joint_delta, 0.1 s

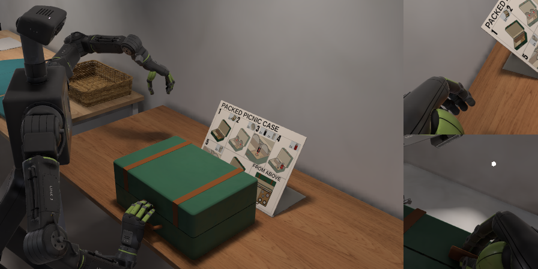R joints -2 53 -49 82 27 94 14, 317 -231 106, 61 78 16, -14 -9 99, 4, tips 16 37 125, 21 56 125, 4 56 125, -13 55 121, -27 53 109. L joints 111 77 -97 123 73 -74 48, 445 320 274, 0 1 -100, -100 -1 0, 50, tips 15 -14 124, 21 -79 125, 4 -80 125, -13 -80 121, -28 -82 109. Torso joints 435. Base. Camera 239 -1502 1021, 18 87 -46, 98 -20 1

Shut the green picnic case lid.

R499501500502500500500496t499505499i500499500m500499500r500499500l500500500 L500500500501500499501501t500500500i500499500m500500500l500500500 B500500500
